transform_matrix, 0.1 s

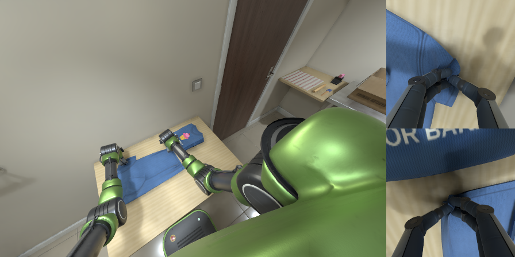R 617 -129 875, -8 0 -100, -100 4 8, 0, tips 0 -6 141, 12 7 144, -12 7 144. L 682 186 875, -9 0 -100, 99 9 -9, 0, tips 0 5 142, 12 -6 144, -12 -5 144. Base. Camera 100 -38 1737, 54 -32 -78, -50 -86 0
right matrix: -0.037 -0.996 -0.077 0.617 -0.999 0.037 0.005 -0.129 -0.002 0.077 -0.997 0.875; gripper: 0.000; thumb: 0.000 -0.006 0.141; index: 0.012 0.007 0.144; middle: -0.012 0.007 0.144
left matrix: -0.094 0.991 -0.090 0.682 0.996 0.094 -0.005 0.186 0.004 -0.090 -0.996 0.875; gripper: 0.000; thumb: 0.000 0.005 0.142; index: 0.012 -0.006 0.144; middle: -0.012 -0.005 0.144
base: 0.000 0.000 0.000

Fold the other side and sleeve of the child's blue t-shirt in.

right matrix: -0.037 -0.996 -0.079 0.616 -0.999 0.037 0.006 -0.129 -0.003 0.079 -0.997 0.878; thumb: 0.000 0.016 0.129; index: 0.012 -0.011 0.135; middle: -0.012 -0.011 0.135
left matrix: -0.094 0.991 -0.090 0.679 0.996 0.094 -0.005 0.186 0.004 -0.090 -0.996 0.882; thumb: 0.000 -0.017 0.128; index: 0.012 0.013 0.134; middle: -0.012 0.012 0.134
